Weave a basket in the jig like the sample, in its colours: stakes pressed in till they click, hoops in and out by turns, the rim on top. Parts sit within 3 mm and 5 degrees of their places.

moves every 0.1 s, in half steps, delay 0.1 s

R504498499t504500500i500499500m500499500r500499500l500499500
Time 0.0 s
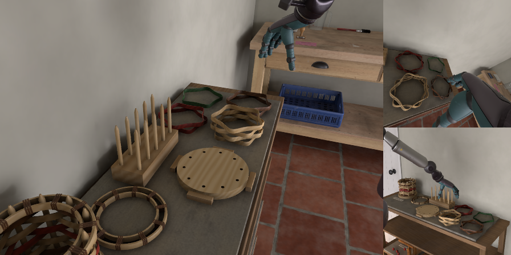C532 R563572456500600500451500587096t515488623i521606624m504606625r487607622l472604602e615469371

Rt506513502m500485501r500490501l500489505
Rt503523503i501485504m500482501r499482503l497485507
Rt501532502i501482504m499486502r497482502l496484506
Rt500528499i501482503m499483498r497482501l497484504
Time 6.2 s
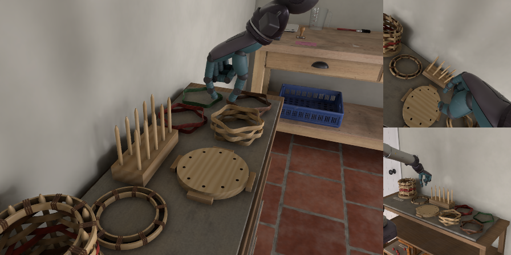C532 R522571398500600500406500535008t520528624i521566626m506535574r491533567l480534560e627487366

Re518550502
Re519550504
Re517550504
Re514550502
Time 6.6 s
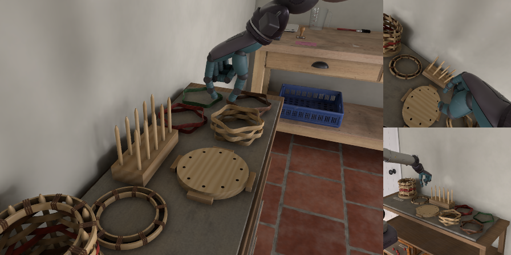C532 R522571398500600500407500536008t520528624i521566626m506535574r491533567l480534560e630493366

Re512550502
Re512550500
Re510548501
Re506540501
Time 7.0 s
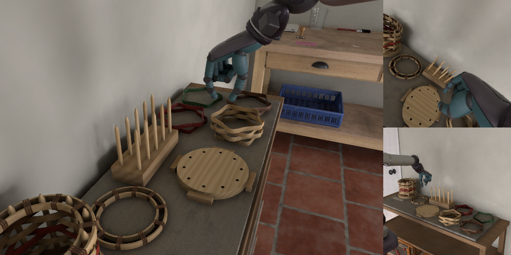C532 R522571398500600500407500536008t520528624i521566626m506535574r491533567l480534560e632502367

R502500500e504532501
Re504524501
hold
R502502502e502512500
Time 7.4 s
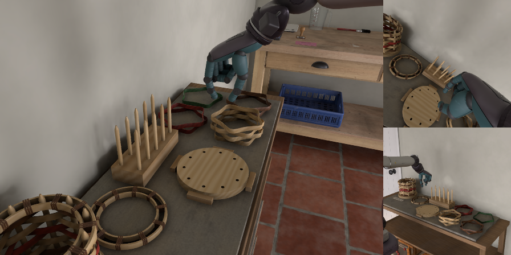C532 R522571398500600500407500535008t520528624i521566626m506535574r491533567l480534560e633508367

hold
hold
hold
hold
R483498508500492500500
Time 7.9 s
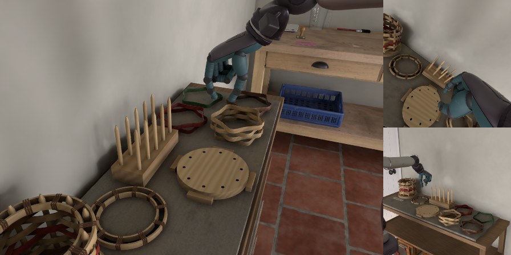C532 R522572398500600500407500536008t520528624i521566626m506535574r491533567l480534560e633509367

R460496517500482500500
R437494528500472500500
R424494534500468500500
R418494537500464502500
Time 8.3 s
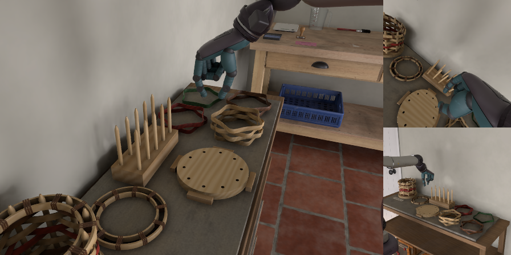C532 R515571401501600500403501525008t520528624i521566626m506535574r491533567l480534560e626510366

R416494537500464502500
R416494537498462502500
R416494537498462502500
R418494537500462500500
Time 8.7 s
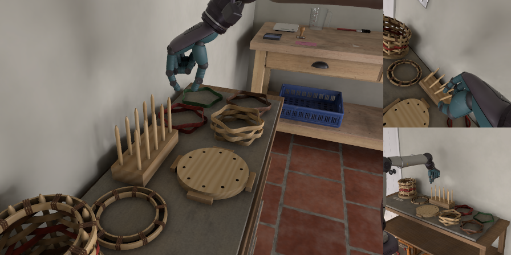C532 R498570408500600500400500501008t520528624i521566626m506535574r491533567l480534560e605516373

R418494535500464500500
R428494532500468502500
R439496528498474502500
R464496519498484502500
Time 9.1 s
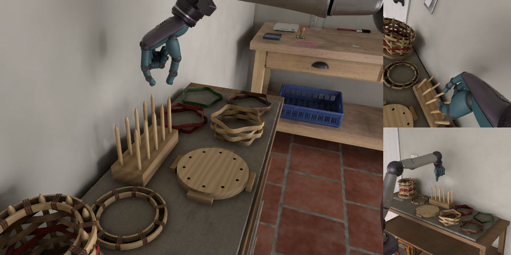C532 R486569413501600500402501483008t520528624i521566626m506535574r491533567l480534560e592524380

hold
hold
R502498500
hold
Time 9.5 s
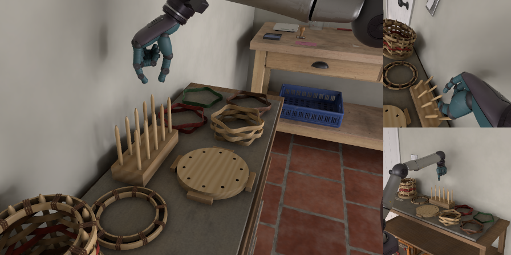C532 R482569415500600500403500478008t520528624i521566626m506535574r491533567l480534560e587529385

hold
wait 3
R507506509500504500500
R511516519500510502500
R513524524501520504500
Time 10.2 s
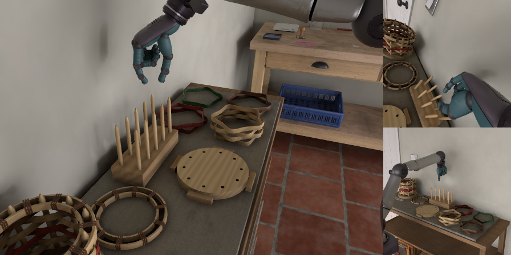C532 R482570415500600500402500479008t520528624i521566626m506535574r491533567l480534560e587529385

R513528524501532506500
R513534522501538506500
R513538522501542508500
R513538524501542508500
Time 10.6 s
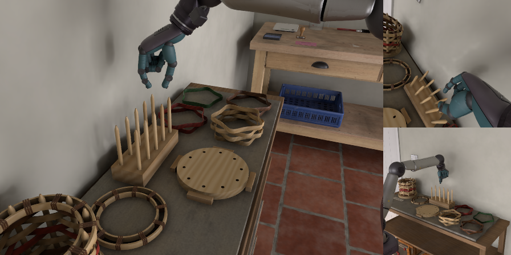C532 R484575419497600500400497497008t520528624i521566626m506535574r491533567l480534560e590526382

R513538524501540508500
R514546528501530506500
R514560532500518502500e495504495
R512568527e490508501
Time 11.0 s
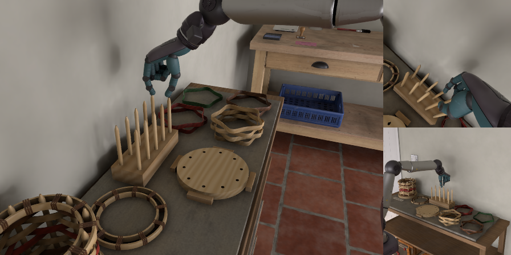C532 R486584425493600502402493519008t520528624i521566626m506535574r491533567l480534560e593523377

R508568515
R505554505
R504538501
R504520499
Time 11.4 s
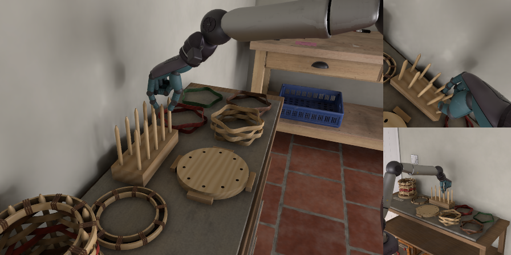C532 R487594427494600502402493520008t520528624i521566626m506535574r491533567l480534560e591524378

hold
hold
hold
Rt500503501i500498500
Rt499503501i501497500
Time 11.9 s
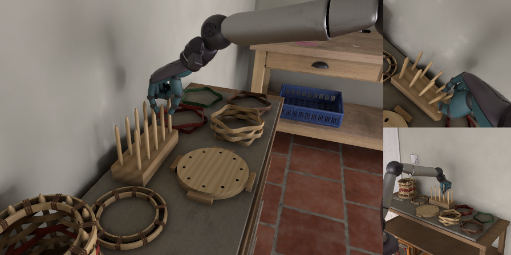C532 R487595427494600502402493520008t520528624i521566626m506535574r491533567l480534560e591524378

Rt499504501i501497500
Rt500506499i500496499
Rt501507499i500496499
Rt501507499i500496499
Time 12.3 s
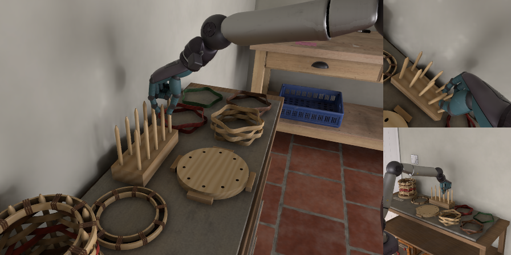C532 R487595427494600502402493520000t520535625i522561625m506535574r491533567l480534560e591524378

Rt501506499i500497499
Rt501506499i499497499
Rt501508498
hold
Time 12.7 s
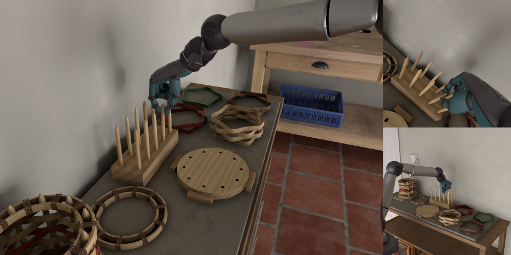C532 R487595427494600502402493520000t520539625i521560625m506535574r491533567l480534560e591524378

Rt502508498
Rt501508498
hold
hold
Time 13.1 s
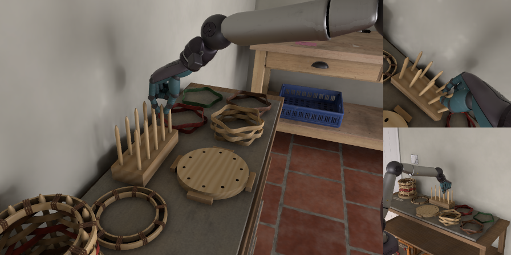C532 R487595427494600502402493520000t521541624i521562625m506535574r491533567l480534560e591524378

R502478500
R502458500
R502434500
R506426499
